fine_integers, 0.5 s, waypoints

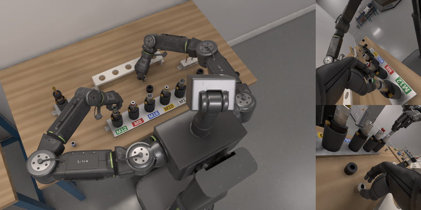R 550 -51 54, 0 0 -100, -50 87 0, 25, tips 13 21 105, 20 58 105, 5 58 105, -8 34 55, -18 33 50. L 382 178 186, 3 -1 -100, 0 100 -1, 12, tips 12 -23 104, 20 -46 105, 5 -49 105, -8 -36 47, -18 -35 43. Base. Camera -158 322 1284, 38 -26 -89, -48 -88 5
54971,-5132,5386,-8144,30324,-34,2498,1269,2058,10474,1973,5799,10532,544,5831,10524,-831,3376,5550,-1751,3289,4984,38168,17781,18557,-50,31077,-195,1248,1213,-2286,10435,2038,-4642,10528,504,-4946,10542,-816,-3622,4707,-1828,-3465,4257,0,0,0

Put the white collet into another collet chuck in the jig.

54973,-5172,3552,-8137,30320,-46,1417,1264,2340,10473,1982,5266,10547,543,4862,10531,-834,3374,5584,-1728,3291,5000,38171,17793,17736,-42,31068,-208,87,1252,-3536,10088,1853,-4215,10329,522,-4238,10253,-822,-3636,4692,-1805,-3467,4251,-18,1,0
